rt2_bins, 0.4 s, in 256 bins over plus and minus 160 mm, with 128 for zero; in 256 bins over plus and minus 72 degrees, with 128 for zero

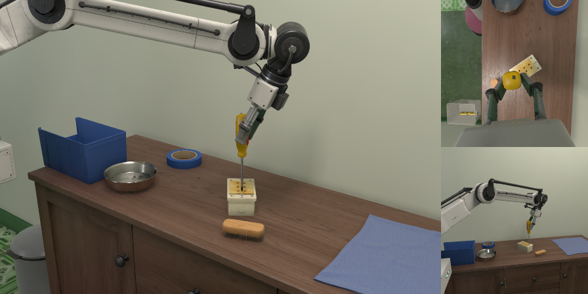R 703 466 206, -40 -8 -91, -18 98 -1, 28. Base. Camera 1280 -412 576, -56 75 -35, 80 60 1

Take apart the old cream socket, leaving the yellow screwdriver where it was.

0 127 128 128 128 125 41 255 128 128 128
